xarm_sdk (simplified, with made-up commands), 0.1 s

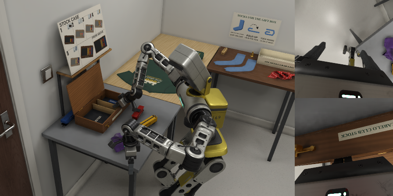R 454 -316 43, 60 -39 -70, 55 84 0, 4. L 424 315 161, 0 0 -100, 0 -100 0, 110. Base. Camera 548 1336 1199, -15 -82 -55, -99 14 6
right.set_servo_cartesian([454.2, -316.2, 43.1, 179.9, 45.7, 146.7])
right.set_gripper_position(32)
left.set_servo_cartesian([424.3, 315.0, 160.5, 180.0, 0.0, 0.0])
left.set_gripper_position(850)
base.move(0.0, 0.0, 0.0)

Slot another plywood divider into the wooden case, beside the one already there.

right.set_servo_cartesian([454.2, -316.2, 43.1, 179.9, 45.7, 146.6])
right.set_gripper_position(110)
base.move(0.0, -0.1, 0.0)
